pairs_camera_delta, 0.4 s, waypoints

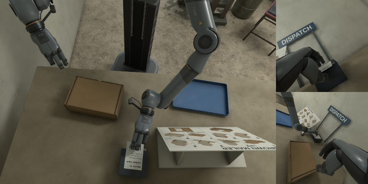R -317 -129 756, 4 53 85, 56 69 -45, 29, tips 17 24 124, 26 70 124, 6 70 125, -13 40 66. L -13 230 819, -27 93 26, 4 -26 97, 33, tips 16 -22 124, 26 -72 124, 6 -71 124, -13 -40 67. Base. Camera 921, 5 -43 -90

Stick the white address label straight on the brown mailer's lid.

R: position x=+0 y=+0 z=+0 grip=+1 thumb thumb_x=+0 thumb_y=+0 thumb_z=+0 index index_x=+0 index_y=+0 index_z=+0 middle middle_x=+0 middle_y=+0 middle_z=+0 ring ring_x=+0 ring_y=+0 ring_z=+0 | L: position x=+0 y=+0 z=+0 rotation rx=+0.0 ry=+0.0 rz=-0.1 grip=-10 thumb thumb_x=+0 thumb_y=-5 thumb_z=+0 index index_x=+0 index_y=+4 index_z=+0 middle middle_x=+0 middle_y=+6 middle_z=+0 ring ring_x=+0 ring_y=+0 ring_z=+0
